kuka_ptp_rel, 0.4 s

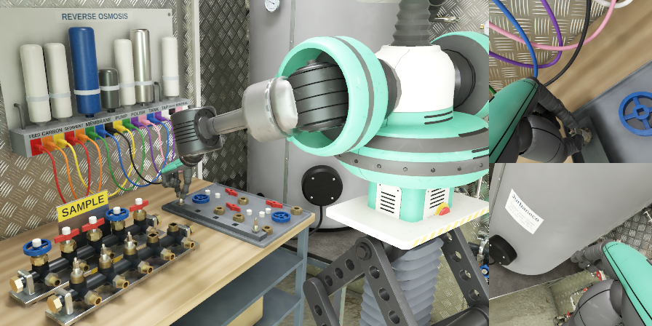R joints 66 118 -15 137 106 -94 58, 264 -355 486, -1 0 -100, 88 -48 -1, 96, tips 15 -12 123, 21 106 124, 4 106 125, -13 107 122, -28 104 102. L joints 71 22 -90 57 40 -55 71, 654 154 54, 0 1 -100, -96 -29 0, 0, tips 15 -34 125, 16 -54 126, 6 -43 74, -10 -41 66, -21 -39 59. Torso joints 336. Base. Camera -505 753 597, 77 -56 -32, -58 -81 1

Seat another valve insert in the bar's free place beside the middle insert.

R: PTP_REL {A1 0.08, A2 0.04, A3 0.16, A4 -0.10, A5 0.15, A6 -0.13, A7 -0.09}
L: PTP_REL {A1 2.10, A2 1.35, A3 -1.09, A4 2.69, A5 1.53, A6 -1.45, A7 0.38}
L: SET_thumb({thumb_x 2.0, thumb_y -13.3, thumb_z -4.2})
L: SET_index({index_x 2.3, index_y 11.0, index_z -5.2})
L: SET_middle({middle_x 0.0, middle_y -0.1, middle_z -4.9})
L: SET_ring({ring_x -1.0, ring_y 0.0, ring_z -4.8})
L: SET_little({little_x 0.9, little_y 0.1, little_z -4.3})
SET_torso({t1 -0.9})
